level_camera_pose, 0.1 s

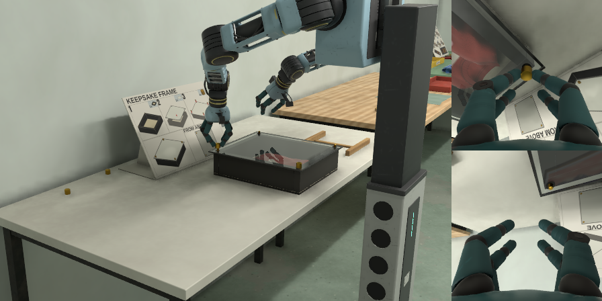R 156 465 2068, -37 77 52, -81 0 -58, 34, tips 18 -25 131, 19 25 131, -19 25 131, -19 -25 131. L -31 528 1824, -3 99 17, -98 0 -18, 13, tips 18 14 130, 19 -15 132, -19 -26 131, -19 26 131. Base. Camera 1446, 0 30 96, 100 0 0
R539616767463577552419500442034t500500500i500500500m500500500r500500500 L492632706497599517402500482013t500500500i500500500m500500500r500500500 B500500500

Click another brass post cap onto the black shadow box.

L492633706497598517402500482001t500494498i500511496
